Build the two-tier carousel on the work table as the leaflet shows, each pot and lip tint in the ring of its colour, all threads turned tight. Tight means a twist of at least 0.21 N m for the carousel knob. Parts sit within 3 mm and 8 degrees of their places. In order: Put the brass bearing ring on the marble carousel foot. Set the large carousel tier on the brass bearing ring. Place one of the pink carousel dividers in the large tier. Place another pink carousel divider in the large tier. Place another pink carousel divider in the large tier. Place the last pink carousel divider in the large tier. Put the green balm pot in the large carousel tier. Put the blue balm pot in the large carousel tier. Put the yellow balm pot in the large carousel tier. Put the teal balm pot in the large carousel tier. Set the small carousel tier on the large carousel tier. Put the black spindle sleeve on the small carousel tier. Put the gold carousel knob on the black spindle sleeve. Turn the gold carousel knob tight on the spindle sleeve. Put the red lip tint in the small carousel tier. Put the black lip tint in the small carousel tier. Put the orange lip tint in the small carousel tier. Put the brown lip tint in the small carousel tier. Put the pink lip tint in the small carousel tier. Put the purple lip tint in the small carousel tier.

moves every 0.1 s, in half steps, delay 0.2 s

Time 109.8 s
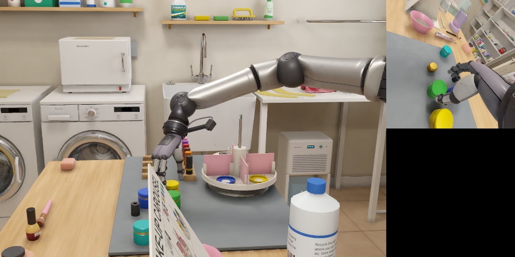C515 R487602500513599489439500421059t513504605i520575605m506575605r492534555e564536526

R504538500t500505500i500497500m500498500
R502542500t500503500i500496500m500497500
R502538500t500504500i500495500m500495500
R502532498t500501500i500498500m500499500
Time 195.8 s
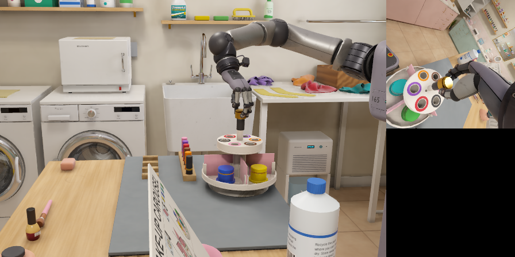C515 R532567537500600501528501404026t511520604i520559605m506559605r491534553e571514616

R505496493496626501500r500500498
R505498493496620501500m500495498r500500498
R505498495498616500500
R504498497498614500500t504512497r500501498
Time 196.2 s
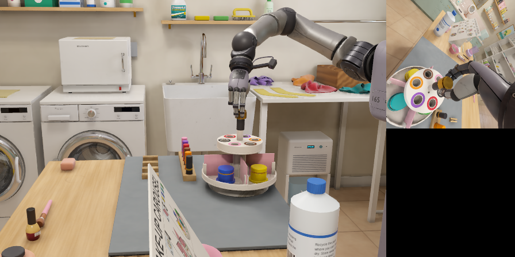C515 R533567537500600501458501409026t511520604i519558605m505557605r491534551e580500618

R504496499498618500500
R502496500500624502500
R502496500500630502500t506511498r500501498
R500496500501636504500
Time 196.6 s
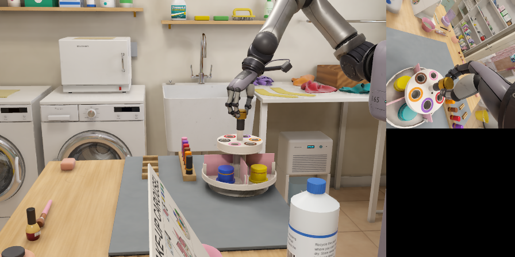C515 R533567537501600500409501460025t510521604i519559605m505559605r491535549e592479595

R500496500501640504500
R502496498502642502500e507518380
R501498496502642502500
R501498496502642500500e475546409
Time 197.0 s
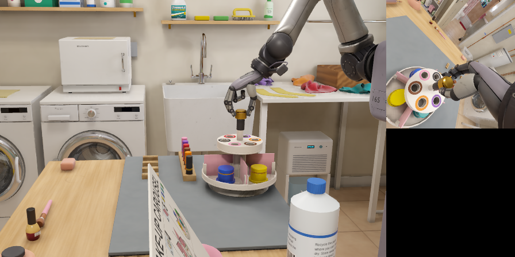C515 R533567537500600499403500523026t514520604i520559605m505558605r491536547e598476572

R501498496502642500500t501512497r500501500
R504498497500642498500e454562434
R504498497500642498500
R504498497500640498500t502511497i500497499m500496499
